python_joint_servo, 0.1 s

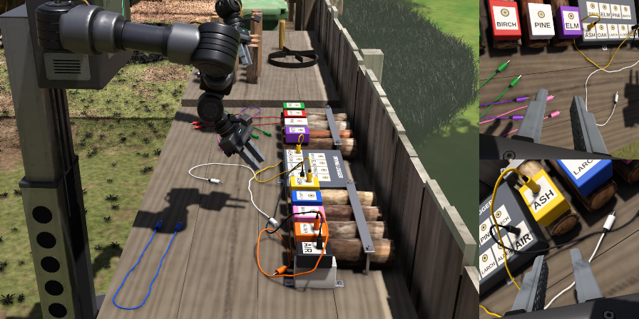R joints 87 11 -125 111 -62 -52 31, 536 -123 1001, 62 1 -78, -30 -92 -25, 27. L joints 83 79 -85 116 -58 6 -68, 476 402 1145, 34 -41 -85, -32 -90 31, 27. Torso joints 919. Base. Camera 589 -1634 1701, -6 91 -42, 100 7 0
right.servo_j([1.525, 0.199, -2.180, 1.929, -1.078, -0.914, 0.548])
right.gripper.move(0.027)
left.servo_j([1.448, 1.386, -1.487, 2.023, -1.005, 0.099, -1.186])
left.gripper.move(0.027)
torso.move(0.919)
base.move(0.000, 0.000, 0.000)

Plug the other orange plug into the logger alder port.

right.servo_j([1.518, 0.361, -2.113, 1.913, -0.989, -0.757, 0.506])
left.servo_j([1.449, 1.387, -1.486, 2.021, -1.006, 0.102, -1.188])
